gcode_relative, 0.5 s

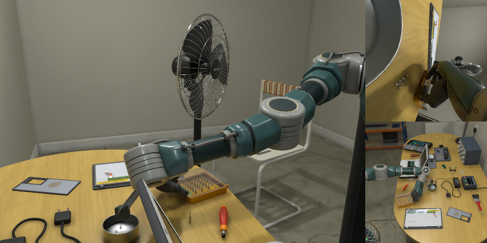R 468 -447 18, -66 39 -64, -51 -86 0, 9, tips 18 30 106, 18 65 107, 6 43 75, -10 40 66, -21 39 60. Camera 1108 -102 413, -85 -45 -29, -47 88 0

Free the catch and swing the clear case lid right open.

G91 G1 X1.2 Y-3.7 Z0.9 A0.1 B0.1 C-1.5 S9.5
